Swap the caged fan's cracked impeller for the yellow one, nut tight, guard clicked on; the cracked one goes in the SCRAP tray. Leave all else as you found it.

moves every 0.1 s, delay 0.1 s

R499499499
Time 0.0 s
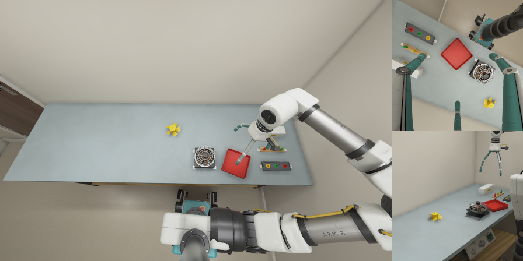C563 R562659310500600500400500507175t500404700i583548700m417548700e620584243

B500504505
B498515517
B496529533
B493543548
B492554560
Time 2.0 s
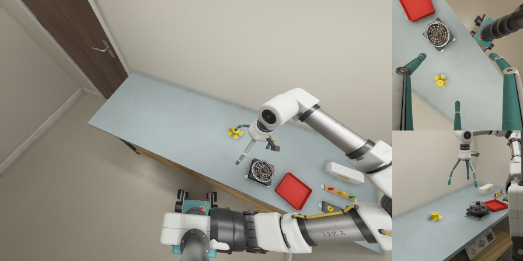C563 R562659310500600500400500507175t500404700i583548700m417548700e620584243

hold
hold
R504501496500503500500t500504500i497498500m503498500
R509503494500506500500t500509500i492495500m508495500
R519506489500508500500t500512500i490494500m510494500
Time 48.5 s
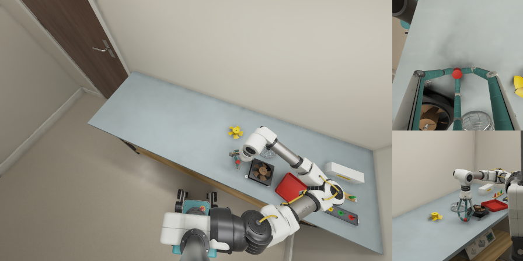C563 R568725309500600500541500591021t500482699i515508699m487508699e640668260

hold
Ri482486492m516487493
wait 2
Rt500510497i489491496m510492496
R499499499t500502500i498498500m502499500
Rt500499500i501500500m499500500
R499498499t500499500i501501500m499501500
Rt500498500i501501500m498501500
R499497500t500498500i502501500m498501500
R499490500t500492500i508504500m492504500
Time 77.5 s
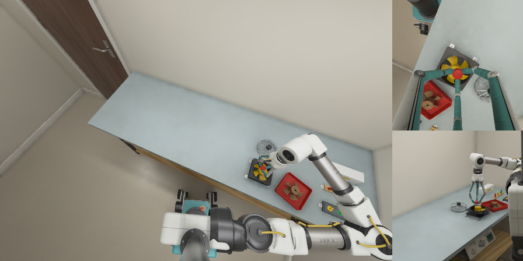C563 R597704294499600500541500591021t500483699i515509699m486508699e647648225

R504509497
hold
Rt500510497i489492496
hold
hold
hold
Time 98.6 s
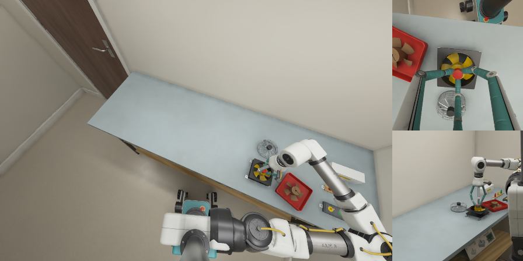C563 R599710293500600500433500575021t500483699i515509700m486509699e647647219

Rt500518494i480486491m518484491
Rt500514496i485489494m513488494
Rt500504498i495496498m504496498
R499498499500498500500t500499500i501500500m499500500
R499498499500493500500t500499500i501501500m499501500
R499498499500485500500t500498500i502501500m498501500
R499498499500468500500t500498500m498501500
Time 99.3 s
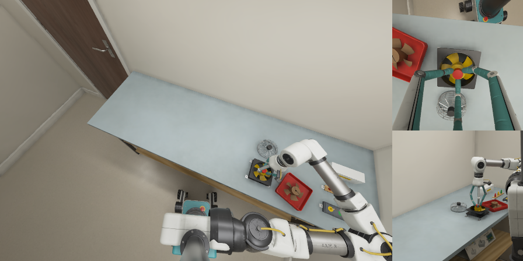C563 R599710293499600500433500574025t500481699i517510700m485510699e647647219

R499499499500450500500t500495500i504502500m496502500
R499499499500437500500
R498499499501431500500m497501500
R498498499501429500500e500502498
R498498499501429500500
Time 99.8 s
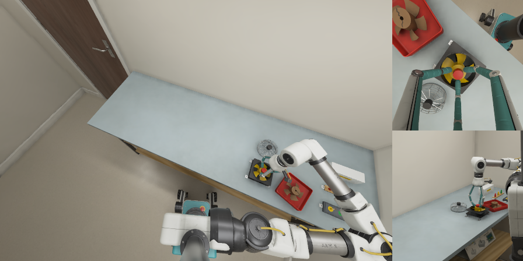C563 R599710293499600499402500519034t500476699i521512700m480512699e647646219

R499498500500428500500
R499499499500428499500
R499499499500428499500
R498499499500428500500
R498499499500428500500
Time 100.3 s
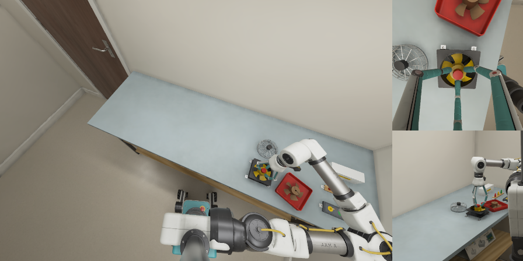C563 R599710293500600500429500429035t500476699i521512700m480512699e647647219

R499499499500428500500
R499499499500428500500
R499498499500428500500
R499498500500428500500
R498498500500428500500
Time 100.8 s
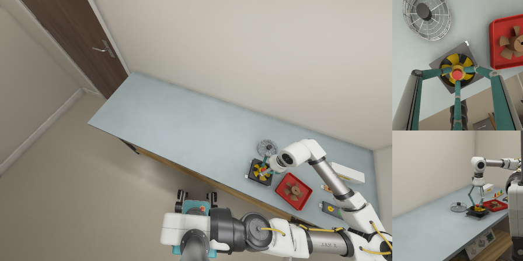C563 R599710293500600500519499402035t500476699i521512700m480512699e647647219

R498499499500428500500
R498499499500428501500
R499499499500428501500
R499499499500428500500
R499499499501428500500e500503496
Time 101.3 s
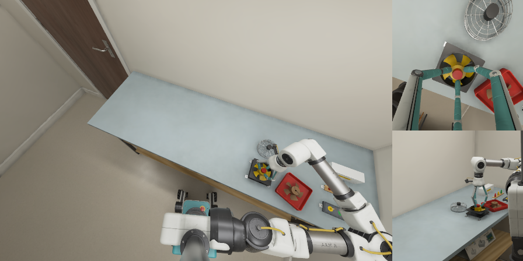C563 R599710293500600500592500462035t500476699i521512700m480512699e647647219

R499499499500428500500
R499498500500428500500
R499498499500428500500
R499499499500428500500
R499498499500428500500
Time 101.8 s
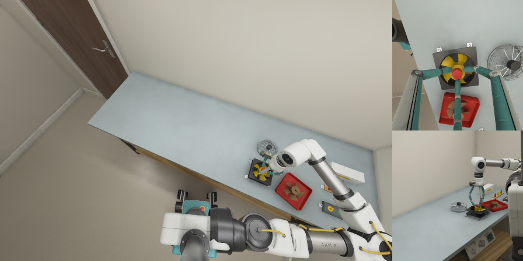C563 R599710293500600500583500556035t500476699i521512700m480512699e647647219

R498499499500428500500
R498499500500432500500
R498499500500450500500
R499498499500471500500
hold
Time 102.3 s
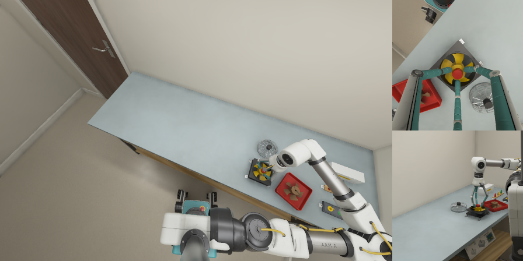C563 R599710293500600500506500600035t500476699i521512700m480512699e647647219

hold
R499499499
hold
Rt500503500i497498499m502499500
R498499500500501500500t500505500i495497499m504497500
R498499500500502500500t500505500i495497500
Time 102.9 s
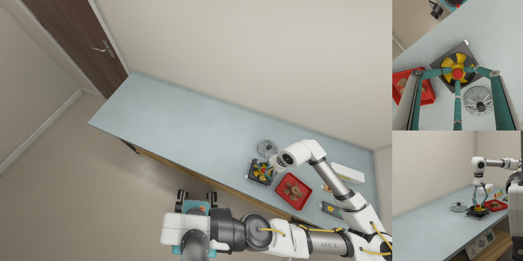C563 R599710293500600500495500600034t500477699i521512700m480512699e647647219

R498499500500505500500t500505500i496498500m504497500
R499499499500507500500t500505500i496498500m504498500
R499499499500513500500t500500499i500500499m504498500
R499499499500519500500t500506498i493496498m506496498
R499499499500532500500t500516494i480489492m517489492
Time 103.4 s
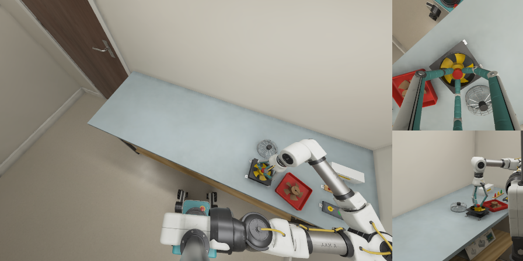C563 R599710293500600500502500600024t500482700i517510700m485510700e647647219

R498499499500544500500t500524491i471484487m526483487e500502497
R498498499500557500500m525483488
R498498500500566499500i472484488m525482488
R498498500500571499500i472483487m526481487
R498498500500574499500t500523491
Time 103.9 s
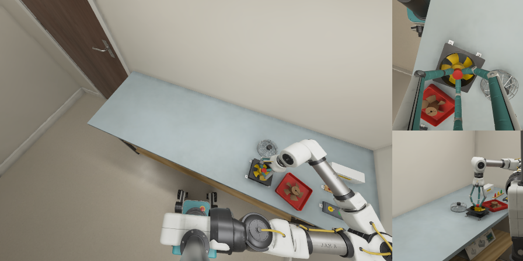C563 R599710293500600500559500581020t500483698i514509699m487509699e647647219

R499498500500574500500t500524491i472482487m527481486
R499498500501575500500t500526490i470481486m529479485
R499498500501575500500
R499498500500575500500i471481486
R499498500500575500500e500501498
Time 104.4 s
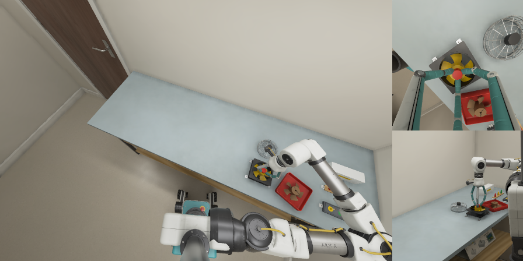C563 R599710293500600500600500494020t500483699i513509698m486509699e647647219

R499498500500575500500
R499498500500575499500
R499498500500575499500
R499498500500575500500
R499498500501572500500
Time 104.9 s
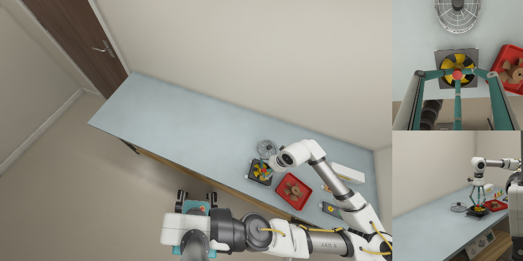C563 R599710293500600500547500412020t500483698i513509698m486509699e647647219

R499498500501560500500t500525491i471480486m528478485
R499498500500547499500
R500498500500536500500
R500498500500531500500
R500498500500529500500m527476485
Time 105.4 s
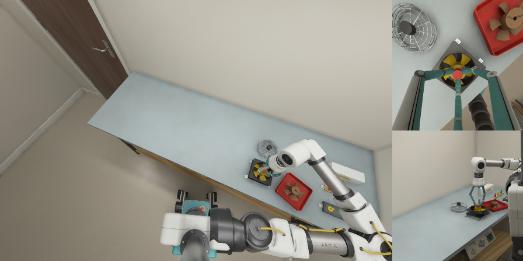C563 R599710293500600500471500404020t500483699i515508699m488510699e647647219

R500498500500528500500i469482485m526475485
R500498500500528499500
R501498500500527499500i467484485m524473485
R501498499500522499500
R501498499500517500500i466486485m522471485e500502497
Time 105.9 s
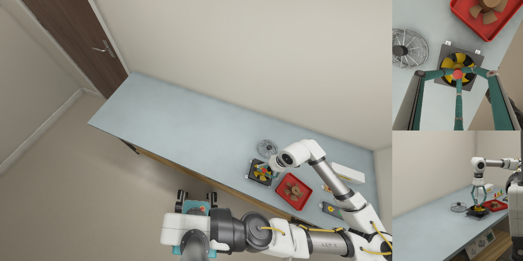C563 R599710293500600500437500422020t500483699i516506699m490511698e647647219

R501498499500513500500
R501498499500511500500i465487485m521470485
R501498499500510500500
R501498499500510499500i465488485m521469485
R501498499500510499500i464489485m520468485
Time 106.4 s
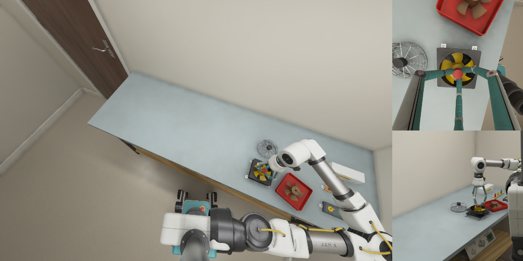C563 R599710293500600500424499435020t500483699i516506699m490511698e647647219

R501498499500510499500
R501498499500510500500t501525491i464490485m520467485
R499499499500499500500
Rt501523491i462489484m525479486
Ri463488484m523494491
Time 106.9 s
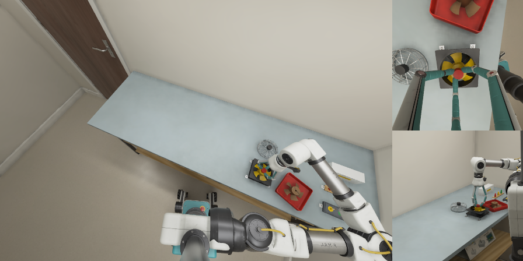C563 R600710293500600500417500444019t500485698i517508699m487494696e647647219

Rt501521492i464484483m522504492
Rt500522492i468484485m522504493
Rt500515495i478488491m516501495
Rt500504499i494496498m505500499
R493497499t500499500i501500500m499500500
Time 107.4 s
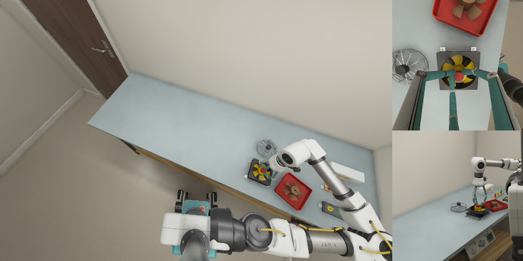C563 R599711293500600500419500441016t500488697i512511699m493487693e645647220

R493497500t500499500i501501500m499501500
Rt500500499i500502499m498502500
R496498499t500500499i500502499m499503500
R497496498t500495500i503503500m493510503
R498490498t500488500i509505500m483521505
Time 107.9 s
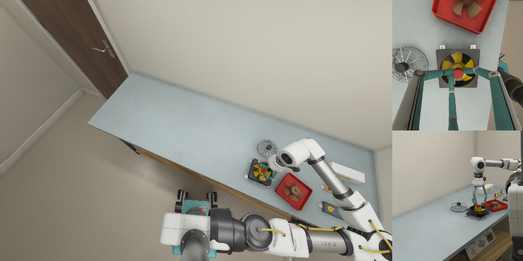C563 R598710293500600500419500441024t500482698i517512699m490487692e646647220

R500483501t500486501i509503500m480525506
R505477511t500493501i505501500m488521504
R511476523t500500501m499509502
R517482536m504502501
R522489545
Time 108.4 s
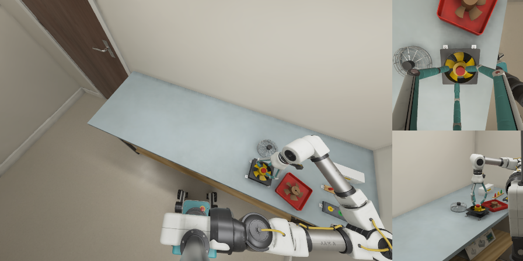C563 R600704296500600500420500440049t500470699i525515699m471516699e647648223

R525494552
R527497554
R527500555
R526503553
R523511548
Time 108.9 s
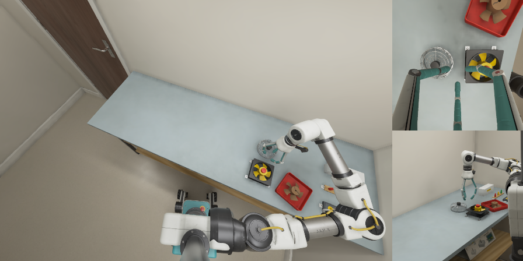C563 R610702316499600499420499440046t500471699i525515699m475515700e647651238

R519519539
R512523525
R506522513
R501515504
hold
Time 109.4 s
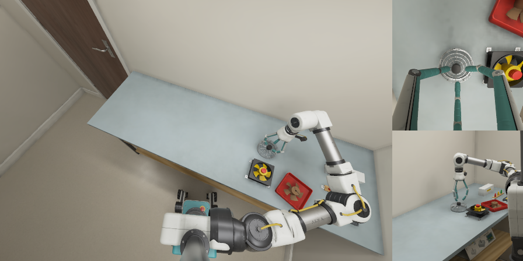C563 R617709330500600499420499440046t500471699i525515699m475515700e645654248

hold
hold
hold
R499499499t500502500i499499500m502499500
R500501499t500507498i492495498m509495497
R502503499t500501500i499499500m501499500
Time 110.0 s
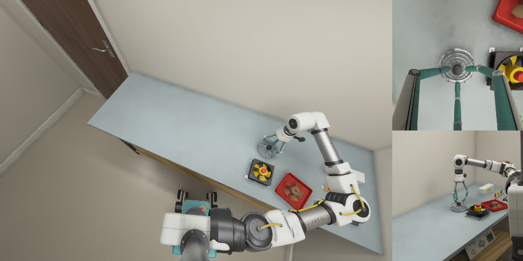C563 R617711331500600500420500440045t500471699i525515699m475514700e645655248

R503504499
R502505499
R500506499
R499506499
R499506499
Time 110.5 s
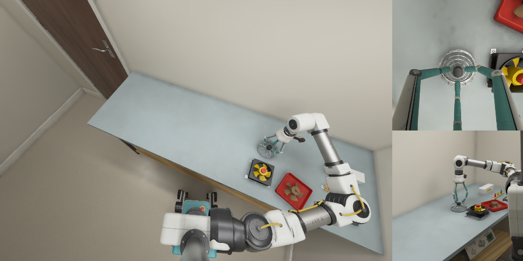C563 R618713331500600500420500440042t500473699i524514699m476513700e645655247

R499506499e500498499
R499506499
R499505499
R499503499
hold
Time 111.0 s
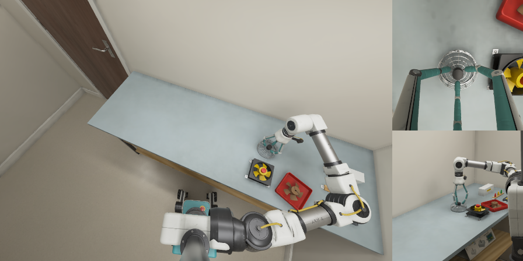C563 R618716331500600500420500440042t500473699i524514699m476513700e645655247

hold
hold
Rt500502500i499499500m503499500
Rt500504500i497498500m505498500
Rt500504500
Rt500504500i497498500m505497500
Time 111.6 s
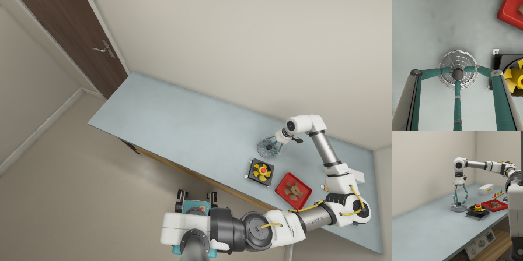C563 R618717331500600500420500440036t500475699i522513699m480512700e645655247

Rt500504500i497498500m504497500
Rt500504501i497498501m505497500
Rt500504501i497498501m505497500
Rt500500499i500500501m501500500
Rt500506497i492496497m508495497
Rt500513495i484491493m516491493
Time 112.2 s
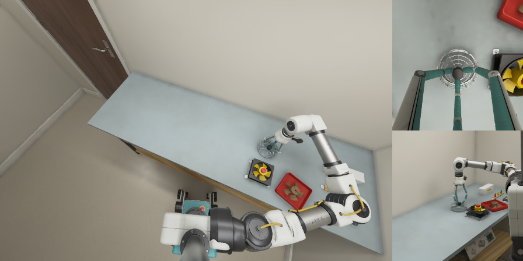C563 R618717331500600500420500440027t500480700i519511700m484509700e645655247

R499497499t500515495i482490492m519489492
R499490499t500511497i486492495m515492494
R499480499
R498465499i487491495
R498451498
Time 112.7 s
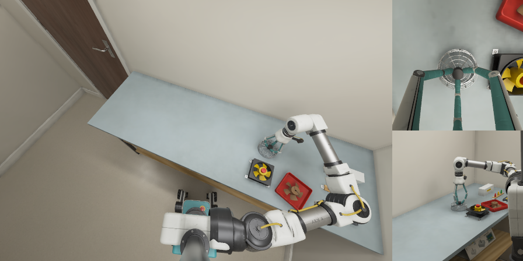C563 R618715331500600500420500440024t500481698i517511699m485509699e645655247

R494443492
R490444482t500513497i484490495m516490494
R483456468t500514496i482489493m518489493
R477470456t500516495i480488492m520488492
R472484446
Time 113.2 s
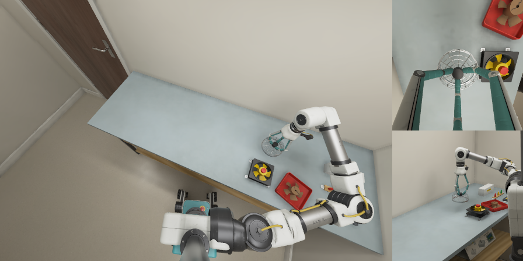C563 R616696327500600500420500440024t500481699i518510699m486509699e645651247

R469492441
R468497439i480487492
R469501440
R472510446
R476519455
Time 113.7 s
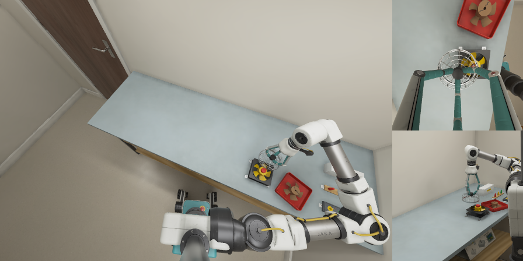C563 R605692305501600500420501440024t500482699i517510699m486509699e647649232

R483525470e500498469
R490524483
R495517493t500513496i483489493m517489493
Rt500510497i487490495m514491495
hold
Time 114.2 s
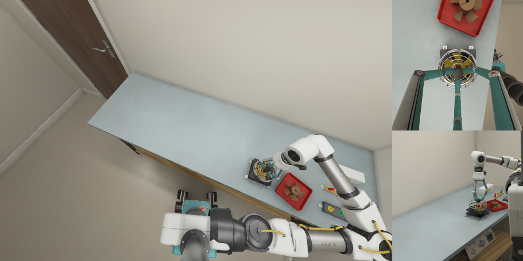C563 R599701293500600500420500440024t500482699i517510699m486509699e647647221

hold
Ri486491495
hold
Rt500513496i483490493m517490493
R498500500t500521493i474484489m526484488
R497502501t500522492i472483487m527483487
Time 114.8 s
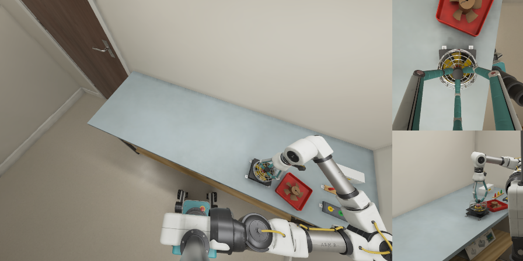C563 R599702293500600500420500440024t500481699i517510699m486508699e647647221

R497504501
R497505500m527483487
R498505499
R499506499
R499506499
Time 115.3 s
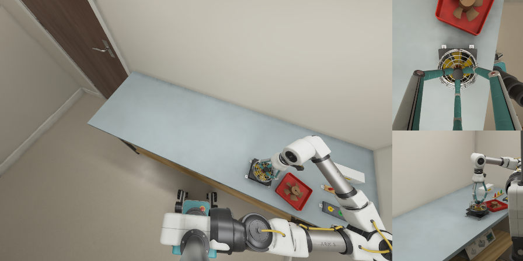C563 R599704293500600500420500440023t500482698i517510699m486508699e647647221

R499507499
R499507499
R499510500t500524491i469480485m531481484
R499512500t500528490i466478483m535480482
R499513500t500531487i462478481m539478479
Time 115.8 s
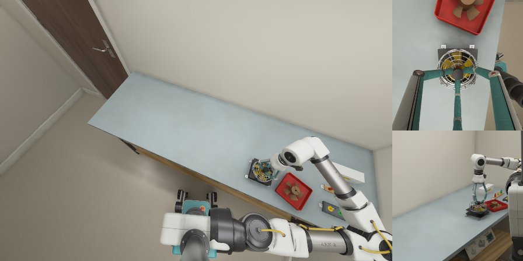C563 R599705294500600500420500440023t500482698i517510698m486508698e648647221

hold
Rt500531488
R500511499
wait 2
R500507499
R500503499
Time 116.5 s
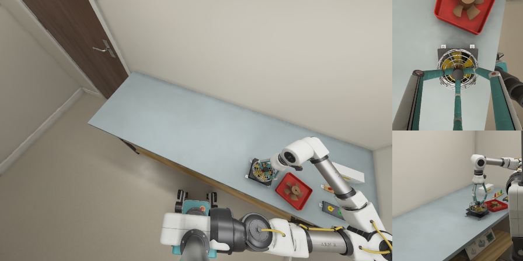C563 R600706294500600500420500440022t500482697i516511698m487508697e648647221

R500499499
R500496499
R500496499
hold
hold
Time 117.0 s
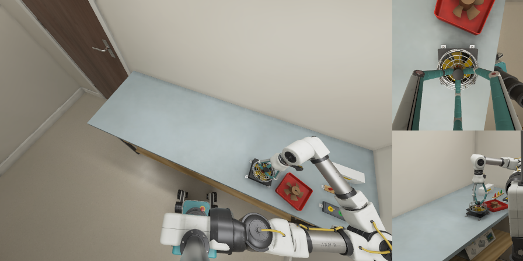C563 R599705293500600499420499440022t500483697i516512698m487509698e648647220

hold
R499497499
hold
Re498495496
hold
Re498491496
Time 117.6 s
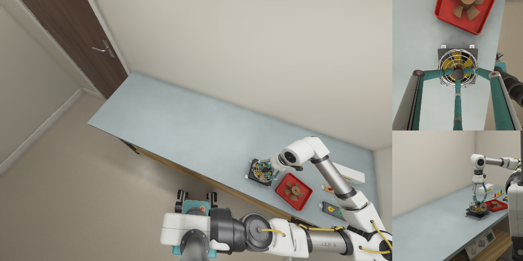C563 R599705293500600500420499440022t500483697i516512698m487509698e647647220

hold
Re499489494
Re499487493
hold
Re498485495
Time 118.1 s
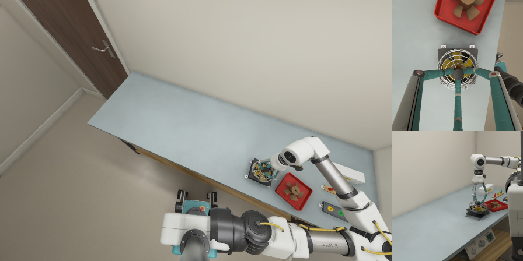C563 R599705293500600500420499440022t500483697i516512698m487509698e647644220

Re498482493
Re497478493
Re496476494
Re495473494
Re494469493
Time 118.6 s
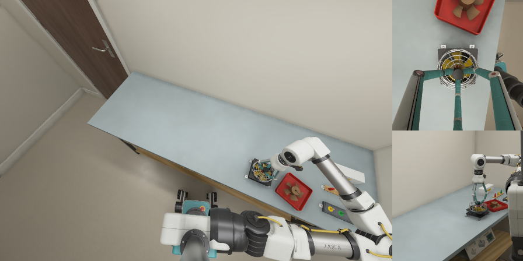C563 R599705293500600500420499440022t500483697i516512698m487509698e646638218

Re492464493
Re490459493
Re488455493
Rt500519494i476485490m524486489e487458495
R499498499t500503499i496497499m504497499
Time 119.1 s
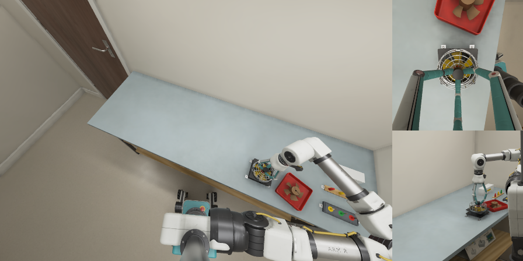C563 R599705293500600500420499440022t500483697i516512698m487509698e644625217

Rt500499500i501500500m499500500
R499499499t500499500i501501500m499501500
Rt500499500i501501500m499501500
Rt500498500i502501500m499501500
Rt500491500i507503500m491505500
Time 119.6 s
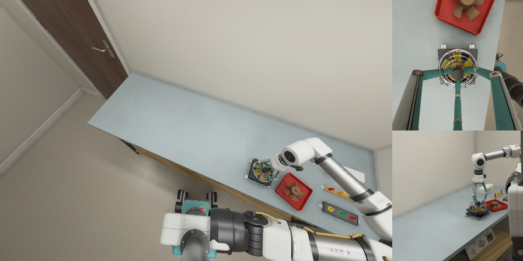C563 R599705293500600500420500440028t500480698i518513699m484510699e641618216

Rt500485501i512505500m484508500
R499495500m487507500
R499487500i507502500
R499475500
R498461500
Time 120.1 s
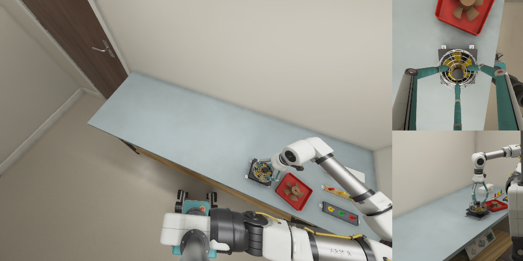C563 R599703293500600500420500440058t500465699i531518699m469518699e641618216

R498450499
R498443499t500499501
R498444499
R498452499
R498464500
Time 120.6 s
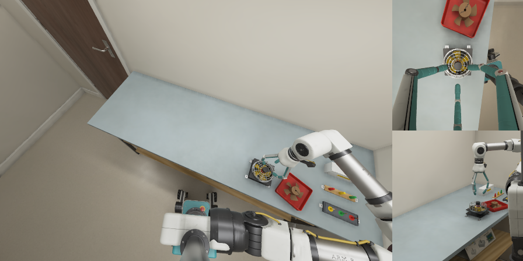C563 R599684293500600500420500440059t500463700i531518699m469518699e638611213

hold
hold
R498496499
hold
R499498499
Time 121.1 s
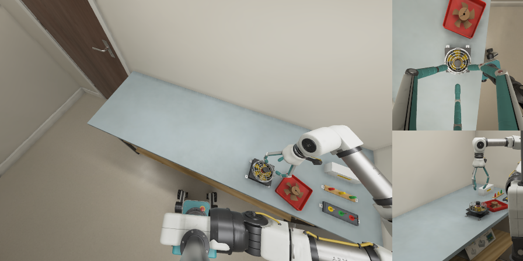C563 R599677293500600500420500440059t500463700i531518699m469518699e636608213

hold
hold
hold
hold
hold
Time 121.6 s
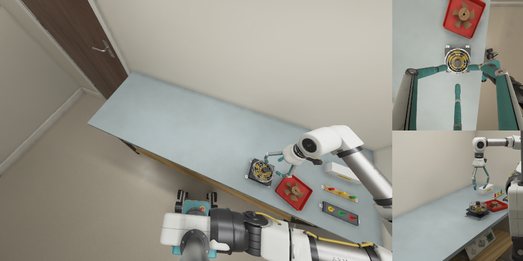C563 R599677293500600500420500440059t500463700i531518699m469518699e636608213

hold
